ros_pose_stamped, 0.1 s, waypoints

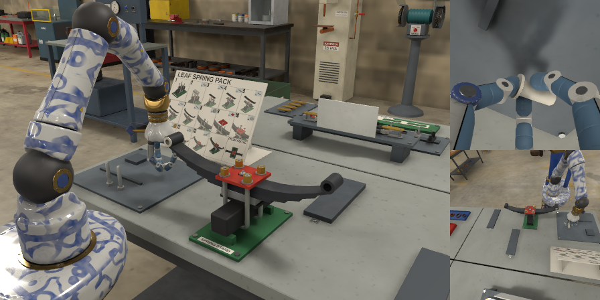R 499 133 915, 0 -1 -100, 100 3 0, 13, tips 0 -12 145, 14 7 146, -13 6 147. Base. Camera -306 -750 1441, 73 57 -38, 61 -79 -2
pose: {position: {x: 0.4994, y: 0.1332, z: 0.9147}, orientation: {x: 0.697, y: 0.717, z: -0.005, w: 0.002}}
gripper: {position: 0.0126}
thumb: {thumb_x: 0.0000, thumb_y: -0.0123, thumb_z: 0.1453}
index: {index_x: 0.0145, index_y: 0.0066, index_z: 0.1464}
middle: {middle_x: -0.0133, middle_y: 0.0062, middle_z: 0.1466}
base: {forward: 0.0000, left: 0.0000, turn_left: 0.000}

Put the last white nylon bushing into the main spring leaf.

pose: {position: {x: 0.4991, y: 0.1321, z: 1.0082}, orientation: {x: 0.700, y: 0.714, z: -0.005, w: -0.002}}
gripper: {position: 0.0000}
thumb: {thumb_x: 0.0000, thumb_y: -0.0071, thumb_z: 0.1429}
index: {index_x: 0.0005, index_y: 0.0036, index_z: 0.1404}
middle: {middle_x: -0.0003, middle_y: 0.0017, middle_z: 0.1401}
base: {forward: 0.0000, left: 0.0001, turn_left: 0.000}
